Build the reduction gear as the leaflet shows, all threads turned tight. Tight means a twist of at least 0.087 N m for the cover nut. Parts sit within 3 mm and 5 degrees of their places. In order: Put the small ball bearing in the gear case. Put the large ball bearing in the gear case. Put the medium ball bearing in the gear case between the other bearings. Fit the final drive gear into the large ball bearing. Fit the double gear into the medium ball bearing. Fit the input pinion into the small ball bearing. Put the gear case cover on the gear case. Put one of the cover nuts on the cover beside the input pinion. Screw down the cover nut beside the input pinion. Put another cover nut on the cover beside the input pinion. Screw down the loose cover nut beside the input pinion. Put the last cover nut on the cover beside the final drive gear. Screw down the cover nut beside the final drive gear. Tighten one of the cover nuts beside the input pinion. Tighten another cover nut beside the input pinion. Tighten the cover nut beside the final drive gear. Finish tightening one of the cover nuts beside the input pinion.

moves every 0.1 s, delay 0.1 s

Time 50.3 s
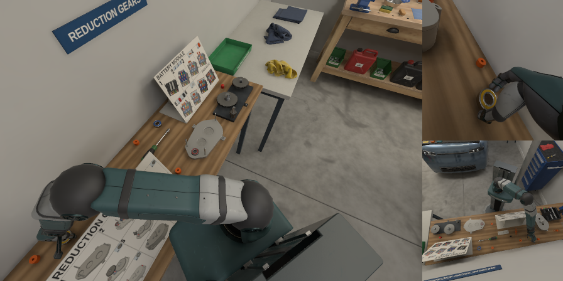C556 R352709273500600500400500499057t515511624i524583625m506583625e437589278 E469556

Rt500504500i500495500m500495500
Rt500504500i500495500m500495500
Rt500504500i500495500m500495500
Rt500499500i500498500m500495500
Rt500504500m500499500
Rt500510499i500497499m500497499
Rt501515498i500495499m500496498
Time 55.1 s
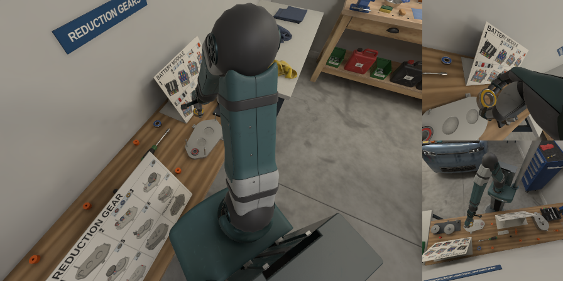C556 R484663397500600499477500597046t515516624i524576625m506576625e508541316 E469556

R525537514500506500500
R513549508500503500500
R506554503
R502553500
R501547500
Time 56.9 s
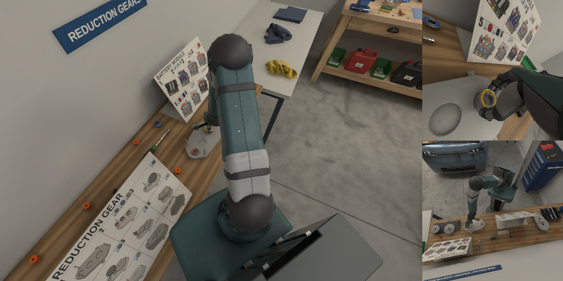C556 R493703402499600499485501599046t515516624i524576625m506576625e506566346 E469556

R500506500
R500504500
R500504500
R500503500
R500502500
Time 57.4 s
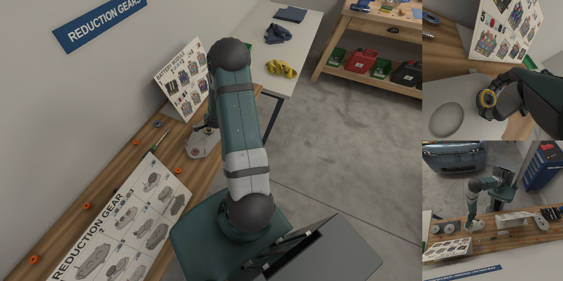C556 R493706402499600499485501599046t516516624i524576625m506576625e506569348 E469556

hold
hold
hold
hold
Rt501511499i499495500m500496500
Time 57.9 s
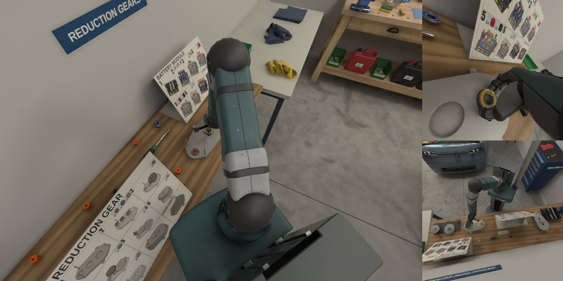C556 R493707402499600499485501599046t516515624i524576625m506576625e506570348 E469556

Rt500504500i500498500m500498500
Rt500499500i500501500m500501500
Rt500497500i500503500m500503500
Rt500496500i500505500m500505500
hold
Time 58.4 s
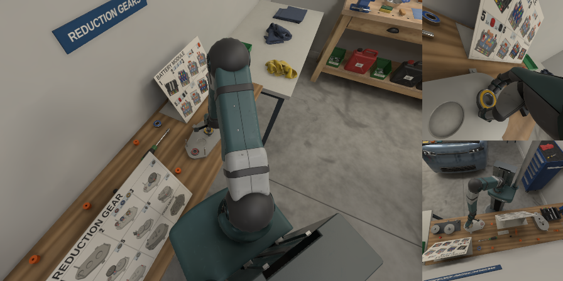C556 R493706402499600499485501599050t516513625i524578625m506578625e506570348 E469556

Rt500498500
Rt500500499
Rt500501500i500501500m500501500
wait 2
R498490498t500498500i500503500m500503500
R494480495500499500500
R484475489500496500500
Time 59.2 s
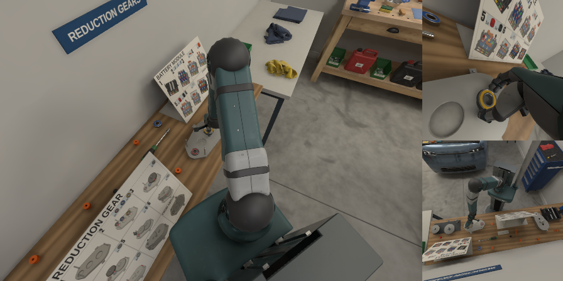C556 R492705402498600499485501599056t516511625i524582626m506582625e506569347 E469556

R474477483500493500500
R464484479500490499500
R457490479500488500500
R451495487500488500500
R448496498500489500500
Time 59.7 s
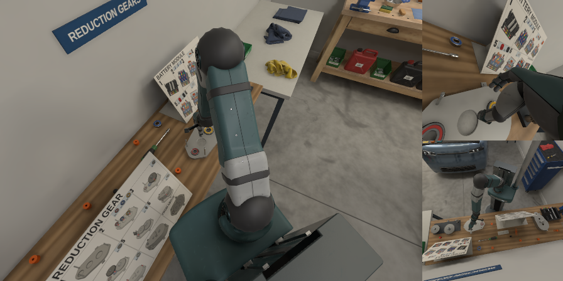C556 R478695394499600500472500596060t515510624i524584626m506584625e499560339 E469556

R446497509500489500500
R446497515500490500500
R447497519500492500500
R448497522500493500500
R449498524500493500500
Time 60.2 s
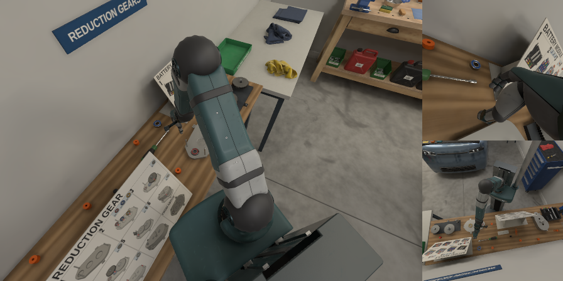C556 R452694399500600499455501589060t515510624i524584626m506584625e488563337 E469556

R451498526501494500500
R456497525501495501500
R462497522501496501500
R471498517
R480499512
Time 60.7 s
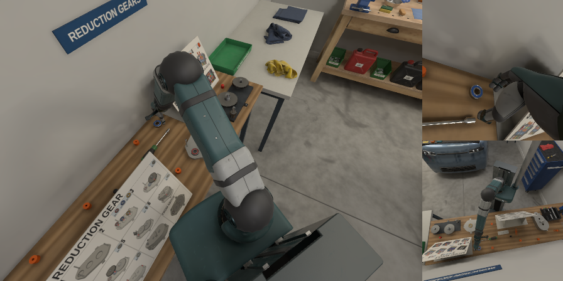C556 R428692411500600500446501584060t515510624i524584626m506584625e478574340 E469556

R490499506500499500500
hold
hold
hold
R499500500
hold
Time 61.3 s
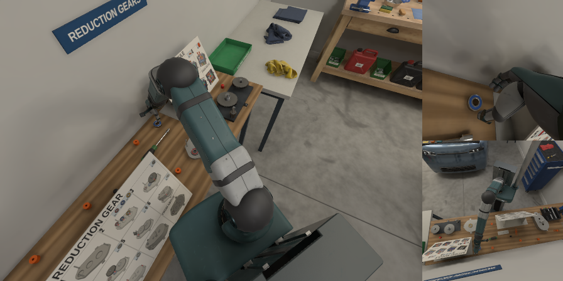C556 R423692415500600500445501583060t515510624i524584626m506584625e476577341 E469556

hold
hold
R499508501
R497517502
R495526503
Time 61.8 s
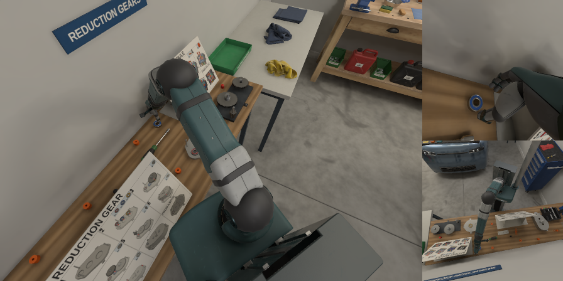C556 R422694415500600500445501583060t515510624i524584626m506584625e476578342 E469556

R495531503
R497529502
R499524501501500500500
R500516500
R501510499
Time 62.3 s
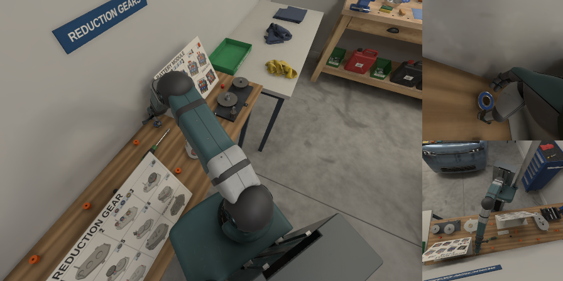C556 R421708416500600500444500583060t515510624i524584626m506584625e473589345 E469556

R500504500
R500502500500500500500
R500500500
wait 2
Rt500506500i500495500m500495500
hold
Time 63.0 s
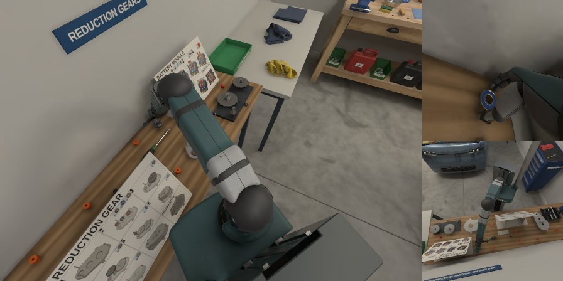C556 R421710416500600500444500583060t515510624i524584626m506584625e472591346 E469556

Ri500495500m500495500
Rt500504500i500495500m500495500
Rt499504500i500495500m500495500
Ri500495500m500495500
Rt500504500i500494500m500495500
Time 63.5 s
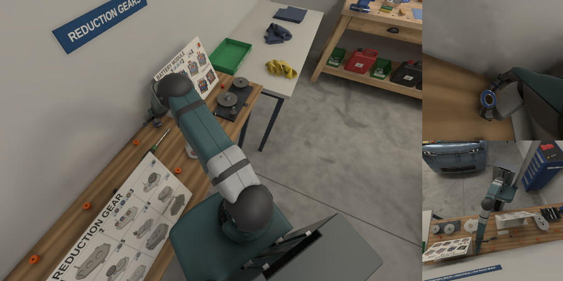C556 R421710416500600500444500583046t516516624i524577626m506577625e472591346 E469556

Rt500499500i500498500m500501500
Rt501505499i500498499m500499499
Rt501510498i499497499m500497499
Rt501515498i499494499m500494499
Rt501513498m500494499
Ri499492499m500493499
hold
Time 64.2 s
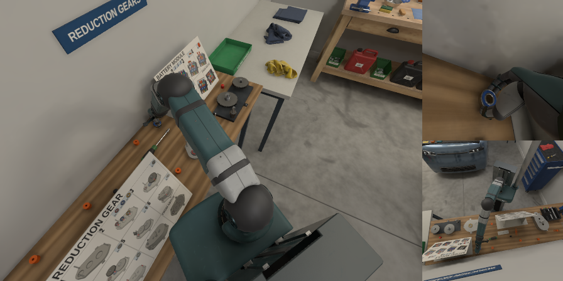C556 R421710416500600500444500583041t515519624i524574625m506575625e472591346 E469556

hold
R501490500t500513498
R503479499
R508469496500501500500
R514466492t501509499i500495499m500496499
R524471488500502500500t501510498m500495498
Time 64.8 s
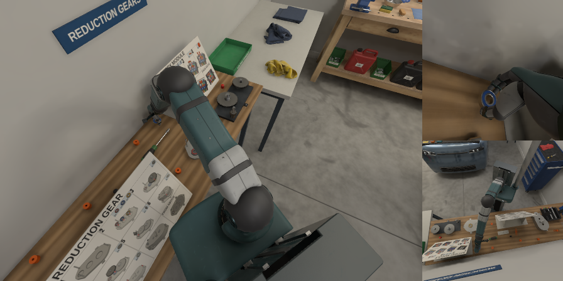C556 R423701415500600500445500583041t515518624i524574625m506574625e474584344 E469556

R534480484500504500500t501512498i499494499m500494498
R543492480500505500500t501514498
R546500477500505500500
R548505476499506499500
R548505477499506499500t501513498
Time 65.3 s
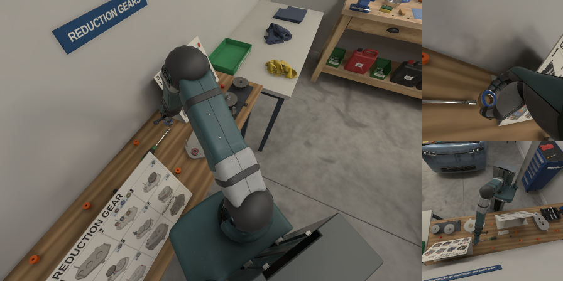C556 R442694405499600501451499587041t515518624i524574625m507574625e483569339 E469556

R549506477500506500500
R549506477500507500500
R549506477499508500500
R548505478499508499500
R544506479499507499500
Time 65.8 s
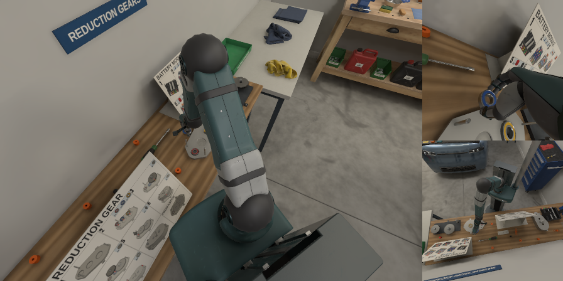C556 R467697392499600500463500593041t515518624i524574625m507574625e492563339 E469556

R539505482500507499500
R530504486500506500500
R521502490500504500500
R512501495
hold
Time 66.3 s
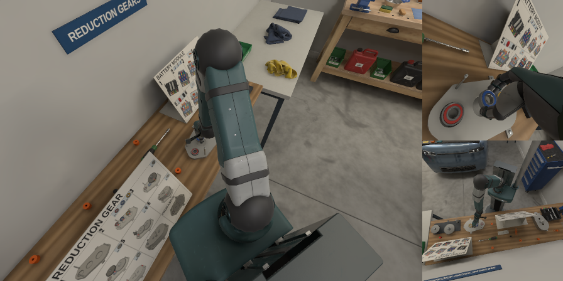C556 R483699384500600500472499596041t515518624i524574625m507574625e499561340 E469556

hold
hold
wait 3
R500507499499500500500
R500513499
R500514499
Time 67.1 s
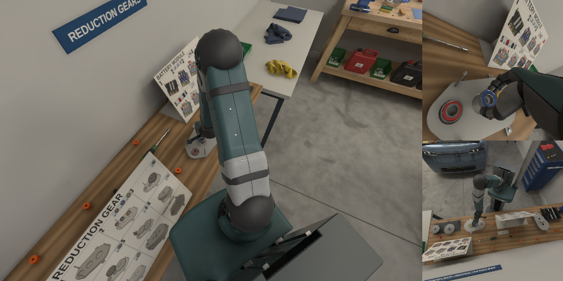C556 R483700384500600500472500596041t515518624i524574625m507574625e500562341 E469556

R500510500
R500506500
R500504499
R500504500
R500503500
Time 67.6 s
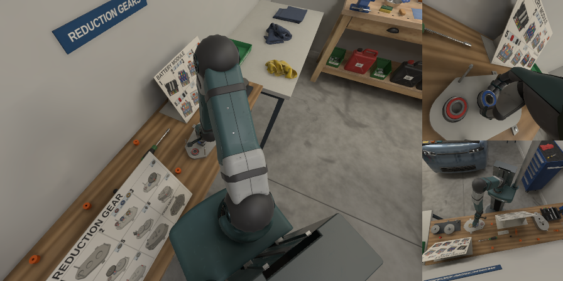C556 R483706384500600499472501596041t515518624i524574625m507574625e499566344 E469556

hold
hold
R500500500
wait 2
Rt501507499i500497499m500497499
Rt500499500i500499500m500499500
Rt500498500i500502500m500502500
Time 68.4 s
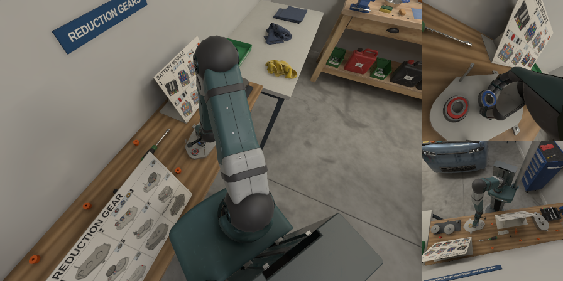C556 R483707384500600499472501596041t515518624i524574625m507575625e499567344 E469556

R500500500t500496500i500504500m500504500
Rt500497500i500505500m500505500
Rm500503500
hold
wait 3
R500490500
